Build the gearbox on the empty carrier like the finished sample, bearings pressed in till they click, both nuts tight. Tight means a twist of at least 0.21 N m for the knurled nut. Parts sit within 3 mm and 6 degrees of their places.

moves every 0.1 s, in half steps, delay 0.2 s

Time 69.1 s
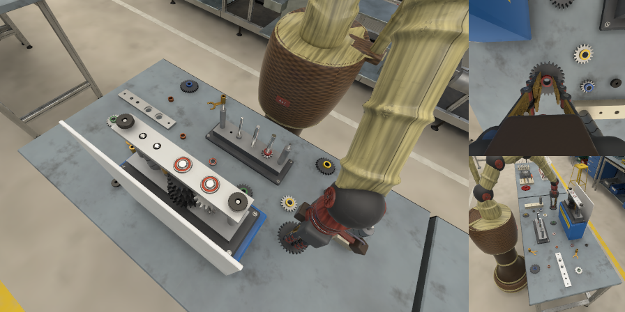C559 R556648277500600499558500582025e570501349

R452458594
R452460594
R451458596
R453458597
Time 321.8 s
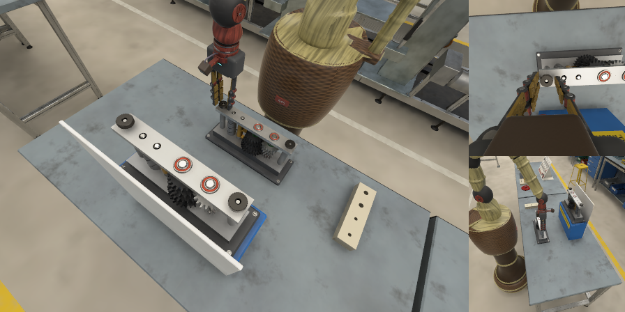C559 R505627374500600500587500451036e549469408

R500498503500378500500
R500496503500378500500
R502496504500378500500
R501496501500378500500
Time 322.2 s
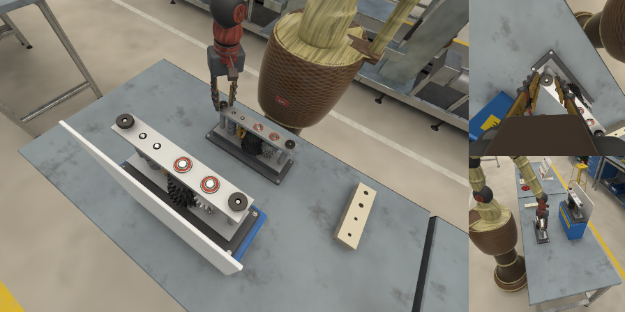C559 R504627374500600500593500537036e549469408

R501498501500378500500
R501498501501378499500
R501498501501378499500
R501496501500378500500
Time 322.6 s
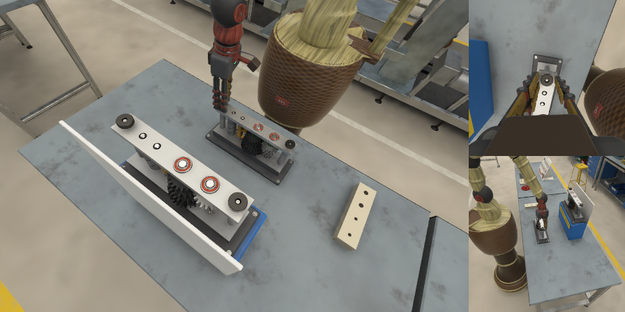C559 R505627374499600500529500596036e549469408

R500496503500378500500
R500496503500378500500
R501498501500376500500
R501498501500376500500
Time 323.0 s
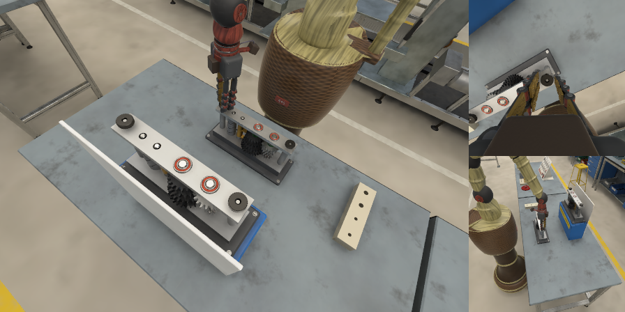C559 R504627374500600500443500582036e549469408

R501498501500378500500
R500498503500378500500
R500496503500378500500
R501496501500378500500
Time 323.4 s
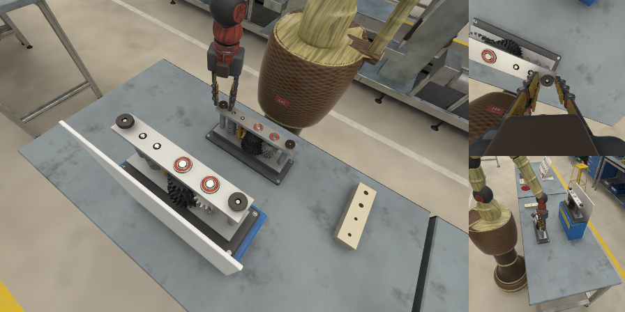C559 R504627374500600500400500506036e548469408

R501496501500378500500
R501498501500378500464
R501498501500378500500
R501498501500386500500
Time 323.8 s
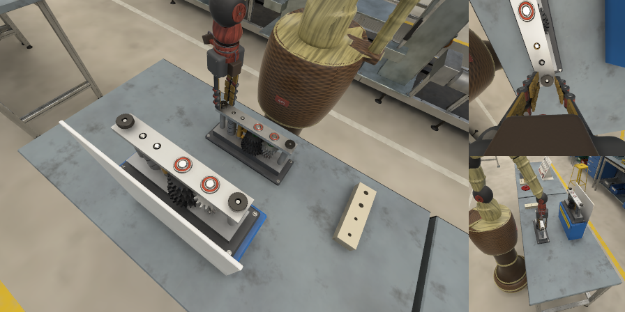C559 R504627374500600500433500426036e548469408

R501496501500428500500
R501496501500480500500
R503496503500540500500
R503496503499586501500
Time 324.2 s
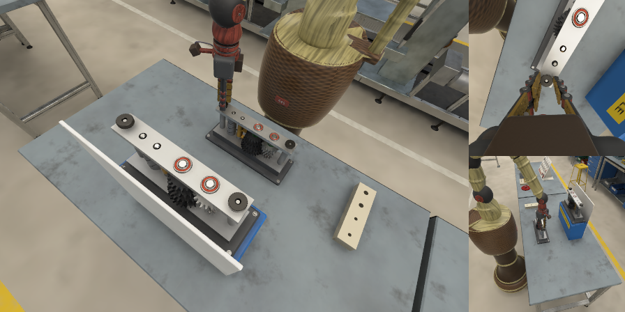C559 R504627374500600500492500400028e548469408

R503496503500608500500
R503496503500612500500
R503496503500610500500
R503496503500610500500
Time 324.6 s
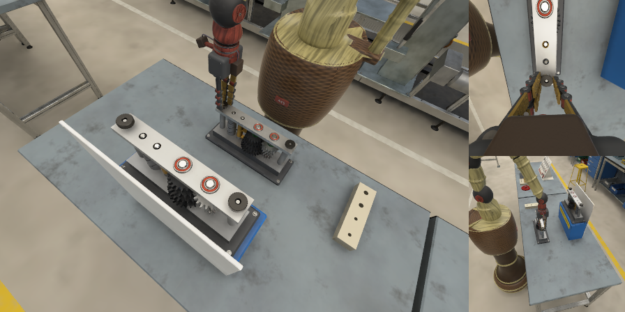C559 R504627374500600500436500423027e548469408

R503496503500610500500
R503496503500610500500
R504496504500610500500
R506496503500612500500
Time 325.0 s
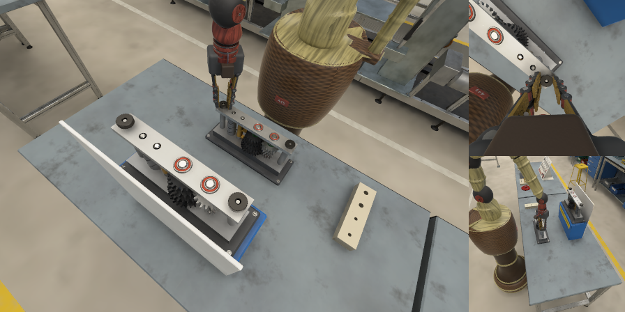C559 R504627374500600500400500493027e548469408

R504496501500612500500
R504496501500610500500
R504496501500610500500
R504496501500610500500
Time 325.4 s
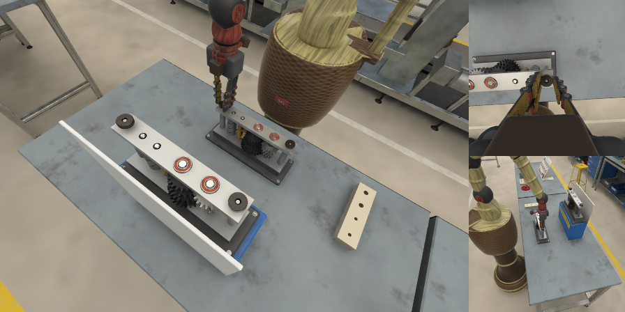C559 R504627374500600500426500568027e548469408

R504496501499612501500
R504496501500604500500
R504496501500566500500
hold
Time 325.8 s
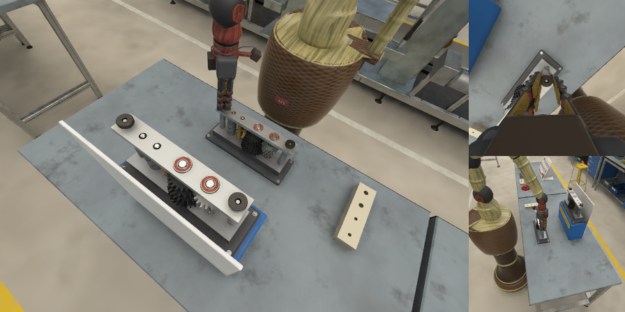C559 R504627374500600500498500600027e548469408

hold
R503496500500500500500
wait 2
R503496500500516500500
R503496500500534500500
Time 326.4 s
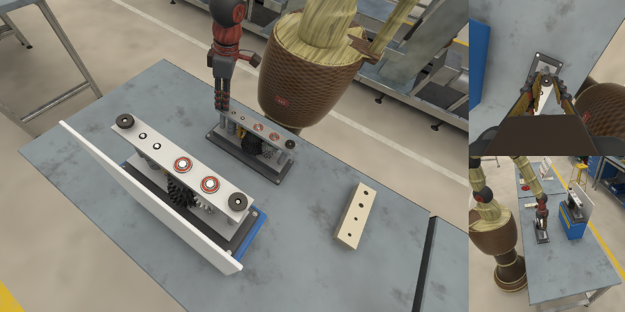C559 R504627374500600500518500598027e548469408

R503496500500540500500
R503496500500540500500
R503496500500542500500
R503496500500544500500
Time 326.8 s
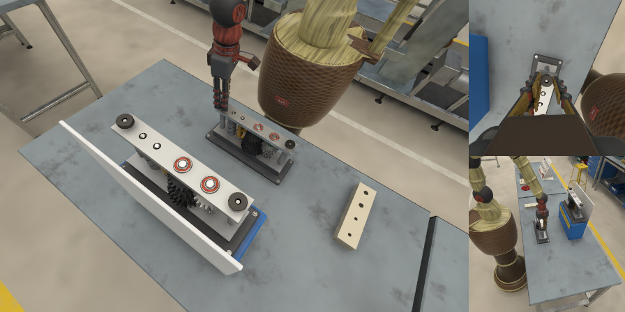C559 R504627374500600500536500593027e548469408

R503494500500542500500
R503494500500540500500
R503496500500532500500
R501496501499522501500
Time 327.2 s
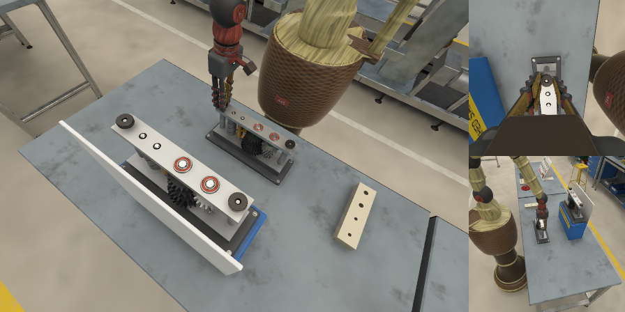C559 R504627374500600500562500578027e548469408

R501496501499516501500
R501496501500516500500
R501496501500516500500
R500496503500516500500
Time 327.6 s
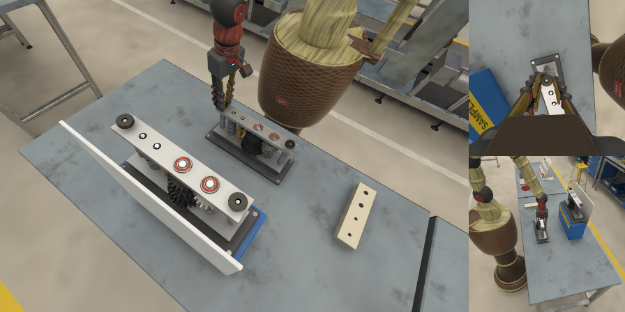C559 R505627374500600500575500566027e548469408

R500496503500514500500
R500496503500514500500
R500496503500516500500
R500496503500516500500
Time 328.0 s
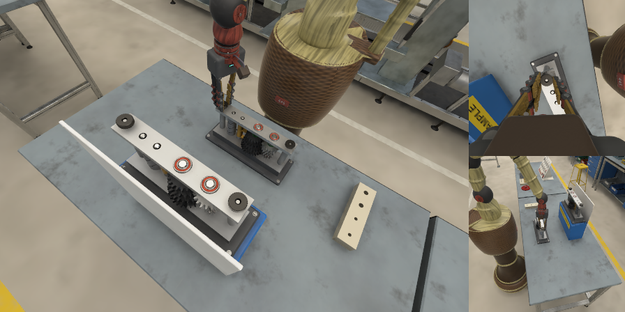C559 R505627374500600500581500558027e548469408

R502496504500516500500
R502496504500518500500
R502496504500526500500
R502496504500536500500
